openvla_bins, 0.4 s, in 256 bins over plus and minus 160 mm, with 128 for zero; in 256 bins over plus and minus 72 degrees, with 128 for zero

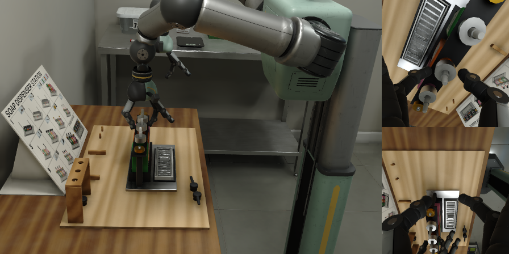R -114 -190 1568, -6 90 43, 99 0 15, 42, tips 0 -31 145, 23 101 131, 0 29 146, -23 103 129. L -156 -12 1381, -6 90 43, -87 16 -46, 41, tips 0 29 145, 23 -95 136, 0 -29 147, -23 -93 137. Base. Camera 764, 6 -90 -43

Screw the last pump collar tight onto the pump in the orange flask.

128 128 128 128 128 128 84 128 128 128 128 128 128 128 128 128 128 128 128 128 129 129 130 97 113 53 128 125 126 128 128 128 128 134 126 128 129 129 128 128 128
